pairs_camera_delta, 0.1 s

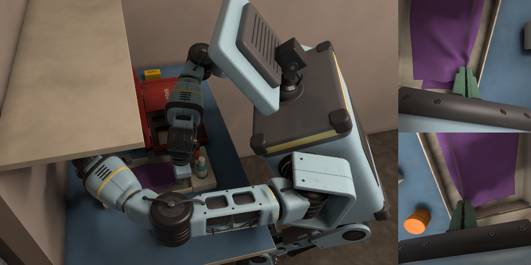R -63 158 1114, -5 66 75, -22 -74 63, 3. L -251 200 1084, 25 59 77, 24 73 -64, 2. Base. Camera 951, 1 -69 -72

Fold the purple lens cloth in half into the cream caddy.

R: position x=+1 y=+3 z=+0 rotation rx=-0.4 ry=+0.1 rz=-0.2 grip=+3 | L: position x=+0 y=+2 z=-1 rotation rx=-0.2 ry=+0.2 rz=-0.2 grip=-2 | base forward=+0 left=+0 turn_left=+0.0
